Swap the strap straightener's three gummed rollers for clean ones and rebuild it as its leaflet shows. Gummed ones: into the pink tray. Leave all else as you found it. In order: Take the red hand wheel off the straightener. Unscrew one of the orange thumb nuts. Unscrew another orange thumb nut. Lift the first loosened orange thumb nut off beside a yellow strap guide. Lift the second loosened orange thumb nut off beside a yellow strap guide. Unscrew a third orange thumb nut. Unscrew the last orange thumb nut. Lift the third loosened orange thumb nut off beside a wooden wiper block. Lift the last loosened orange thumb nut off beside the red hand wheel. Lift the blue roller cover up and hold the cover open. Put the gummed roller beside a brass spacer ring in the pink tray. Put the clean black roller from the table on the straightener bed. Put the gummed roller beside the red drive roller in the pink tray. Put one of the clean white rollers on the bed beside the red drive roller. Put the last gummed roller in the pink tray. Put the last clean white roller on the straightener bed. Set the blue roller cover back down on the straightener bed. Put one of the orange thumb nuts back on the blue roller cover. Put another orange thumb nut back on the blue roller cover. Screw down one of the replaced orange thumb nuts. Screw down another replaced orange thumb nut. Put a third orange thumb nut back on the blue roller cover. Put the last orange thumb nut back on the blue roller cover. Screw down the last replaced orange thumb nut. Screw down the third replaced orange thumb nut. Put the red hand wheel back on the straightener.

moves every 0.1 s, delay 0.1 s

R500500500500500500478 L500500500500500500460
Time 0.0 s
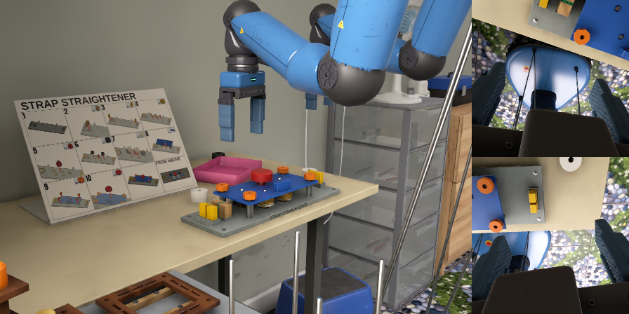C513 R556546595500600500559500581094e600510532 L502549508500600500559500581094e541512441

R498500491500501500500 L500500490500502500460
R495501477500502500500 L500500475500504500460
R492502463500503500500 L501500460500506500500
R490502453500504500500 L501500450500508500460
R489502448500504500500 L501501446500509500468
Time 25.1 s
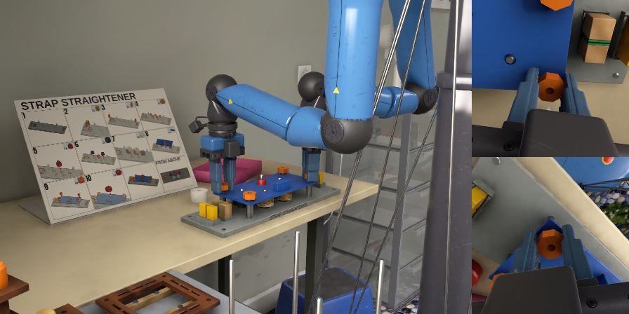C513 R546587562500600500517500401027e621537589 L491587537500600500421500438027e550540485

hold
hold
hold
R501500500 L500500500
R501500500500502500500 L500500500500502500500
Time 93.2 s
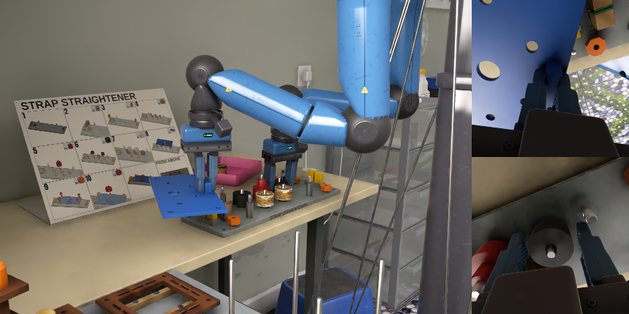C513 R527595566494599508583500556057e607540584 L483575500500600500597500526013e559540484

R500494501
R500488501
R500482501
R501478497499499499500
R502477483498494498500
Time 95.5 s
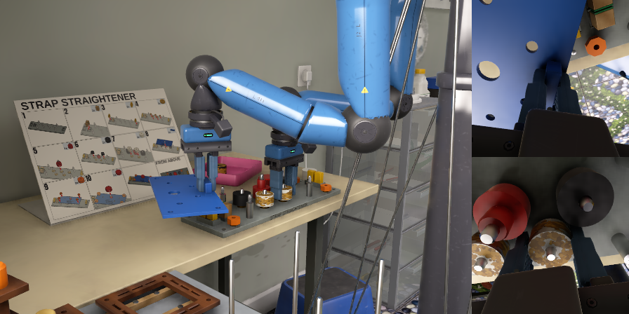C513 R528596552500600500570500571043e602540583 L484575500500600500597500526013e559540484

R500493500500500500490
R500486500500500500490
R500480500
R499475503
R496469511500497500500
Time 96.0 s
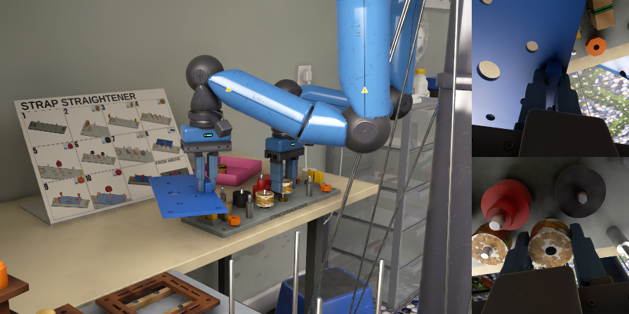C513 R529590552500600500570500571043e602540583 L483575500500600500597500526013e559540484

R492468523501495500500
R487480536501494500500
R483492545500494500500
R482498548500494500500
R483500549501495500500
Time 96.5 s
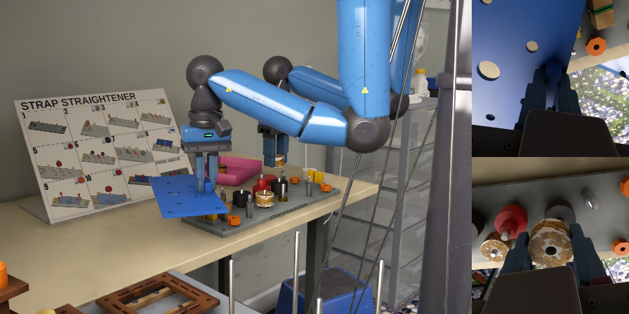C513 R523578567500600499564501577043e599540581 L484575500500600500597500526013e559540484

R483500549501495500500
R482500549501494500500
R482500550501494500500
R482500550501495500500
R482500549501495500500
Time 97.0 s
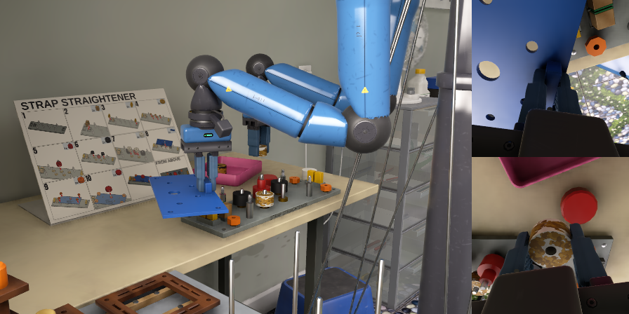C513 R514578593500600499555501583043e590540583 L484575500500600500597500526013e559540484

R482501549501495500500
R482506548501494501500
R484513543501494501500
R489525530501494500500
R494533517501495500500
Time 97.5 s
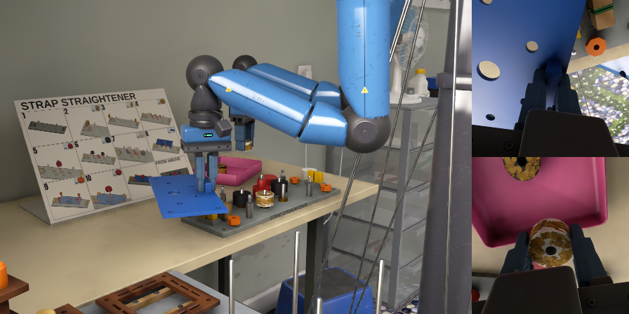C513 R505581619500600499546501589043e578537590 L483575500500600500597500526013e559540484

R498529507
R499523501
R500519499
R500516500
R500512500
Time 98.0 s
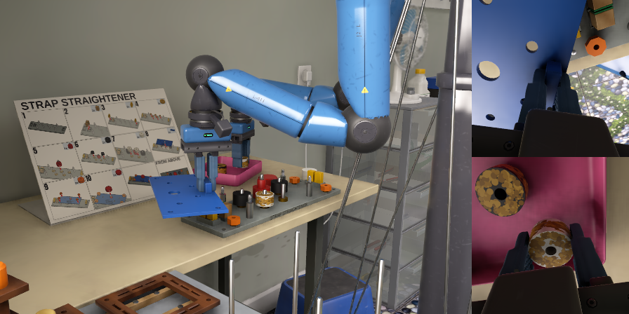C513 R503595624500600500543500591043e576537592 L484575500500600500597500526013e559540484

R500508500
R501504500500499500500
hold
hold
R500500500500500500513
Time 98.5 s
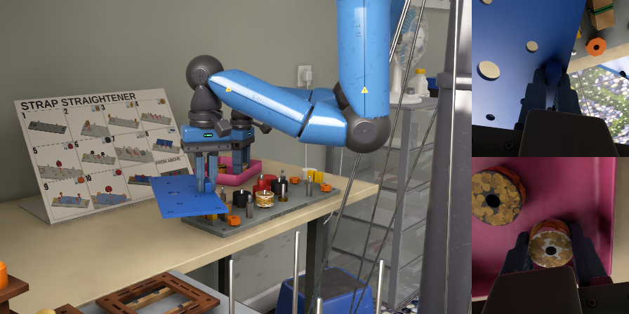C513 R503599624500600500542500591043e576537592 L484575500500600500597500526013e559540484

hold
hold
hold
hold
R500496500
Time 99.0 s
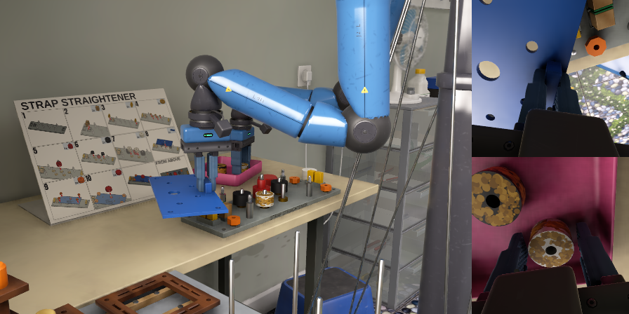C513 R503599624500600500542500591056e576537592 L483575500500600500597500526013e559540484

R500490500
R500484499
R501480499
R512478498500503500500
R528479495500508500500
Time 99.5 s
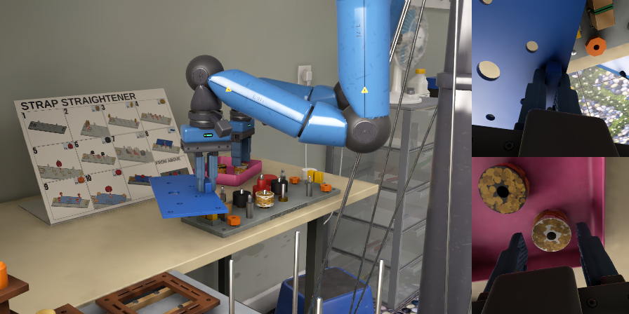C513 R504592624500600500542500591056e576537592 L483575500500600500597500526013e559540484

R542485492500510500500
R551494490500510500500
R555499489500510500500
R555500489500510499500
R555501489500509499500
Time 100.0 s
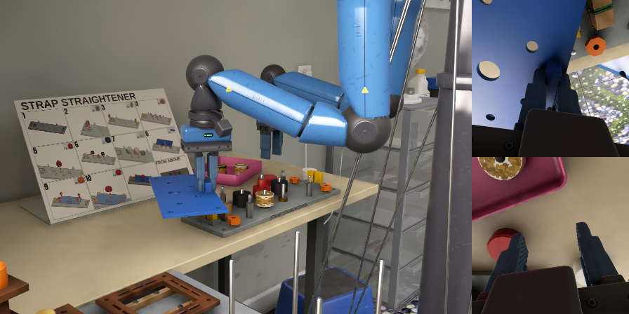C513 R529586619499600500558500581056e596540583 L484575500500600500597500526013e559540484

R554501489500509500500
R547502490500509500500
R535505493500507499500
R521505496500504499500
R508502499
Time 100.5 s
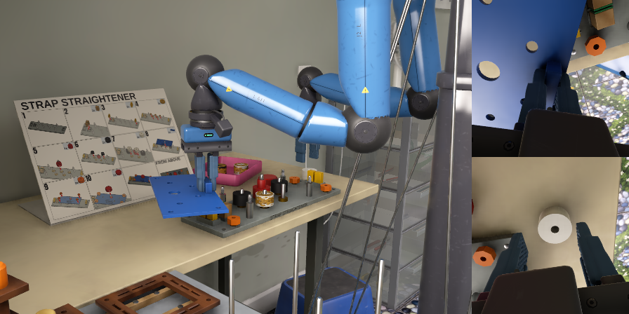C513 R553588613500600500570500572056e618537569 L484575500500600500597500526013e559540484

R501501500
hold
hold
hold
R501499500
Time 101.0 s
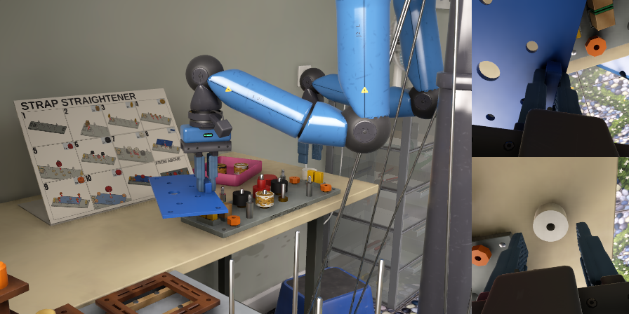C513 R554588613500600500570500571056e619537568 L483575500500600500597500526013e559540484

hold
R501500500
hold
hold
R500501500
R500508500
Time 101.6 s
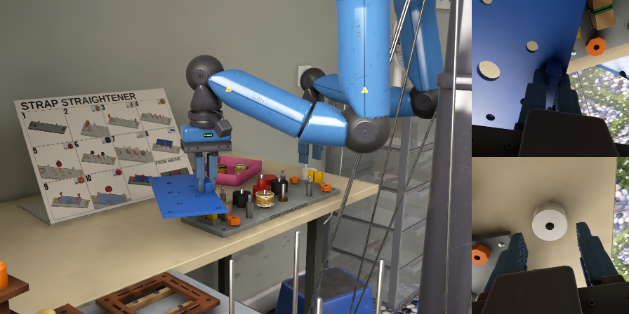C513 R554588613500600500570500571056e620537568 L484575500500600500597500526013e559540484

R500515500
R500520500499501500500
R500522500
R500518500
R500512500
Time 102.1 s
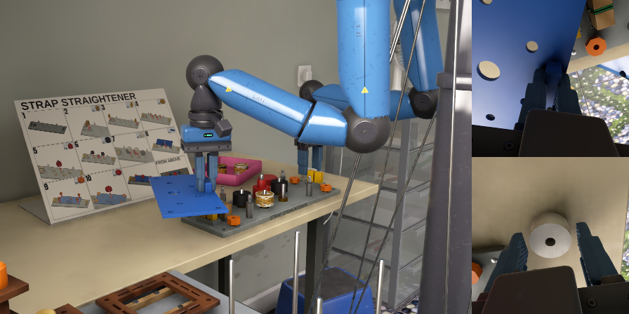C513 R554598613500600499571500571056e619537568 L484575500500600500597500526013e559540484

R500506500
hold
hold
R500500500501500500460
R500500500500500500460
R501500500500500500460
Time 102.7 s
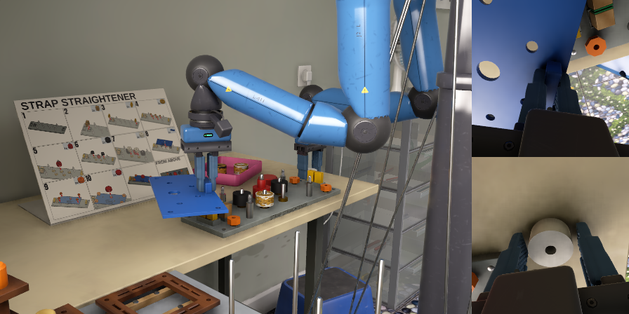C513 R554600613500600500571500571056e619537568 L484575500500600500597500526013e559540484

R501500500500500500460
R500500500500500500460
R500500500500500500490
R500497500500500500490
R500484500500500500490
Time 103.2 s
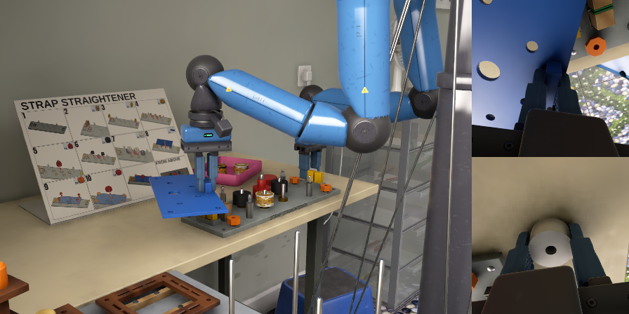C513 R554600613500600500571500571041e619537568 L484575500500600500597500526013e559540484

R500469500
R498458495
R495454488500499500500
R489464473
R484480459
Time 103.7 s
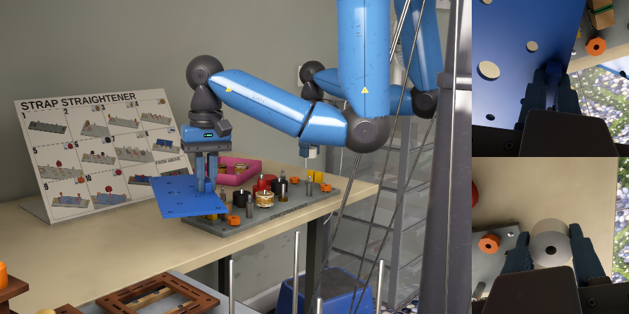C513 R552581609500600501570500571041e620537569 L484575500500600500597500526013e559540484

R481492451
R479498449
R478500448
R479500448
R479500448
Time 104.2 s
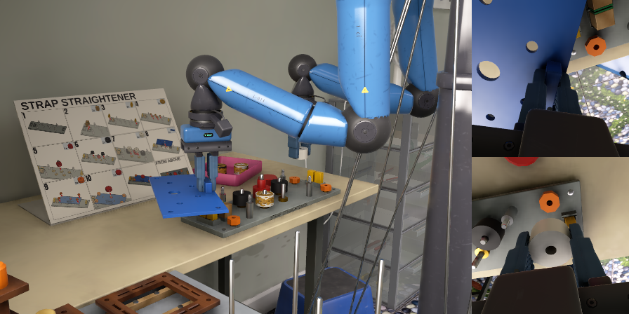C513 R541578583500600501570499571041e620538580 L484575500500600500597500526013e559540484

R479500448
R479502448
R480505451
R485511463
R491516477
